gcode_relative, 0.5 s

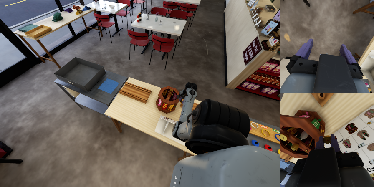R 43 -678 230, 0 0 -100, -86 51 0, 25. L 277 169 336, 18 0 -98, 0 -100 0, 94. Base. Head -66 55. Camera 190 -66 1067, 24 -52 -82, -91 -41 0

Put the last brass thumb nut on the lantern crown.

T1 G91 G1 X61.1 Y-4.0 Z19.2 A-0.1 B0.3 C19.1 S0.0
